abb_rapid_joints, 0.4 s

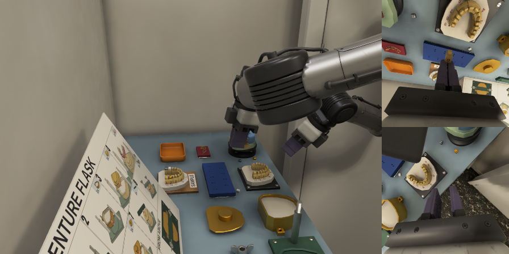R joints 9 7 -50 114 -15 -91 55, 403 -7 87, 57 1 -82, -9 -99 -7, 21. L joints 68 21 -94 89 57 -83 -69, 534 72 110, 17 13 -98, -62 79 0, 1. Torso joints 385. Base. Camera 273 845 501, 43 -82 -39, -89 -46 -1
T_ROB_R: MoveAbsJ [9.1,7.5,-50.1,113.9,-14.7,-91.2,54.8], vmax, fine, tool0;
T_ROB_R: g_MoveTo 20.9;
T_ROB_L: MoveAbsJ [67.8,20.8,-93.7,88.9,57.4,-82.7,-69.1], vmax, fine, tool0;
T_ROB_L: g_MoveTo 0.6;
Set_torso [385.2];
Set_base [0.0,0.0,0.0];

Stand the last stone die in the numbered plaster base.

T_ROB_R: MoveAbsJ [9.1,7.4,-50.1,113.9,-14.6,-91.2,54.8], vmax, fine, tool0;
T_ROB_L: g_MoveTo 0.0;
Set_base [-0.1,0.1,1.3];
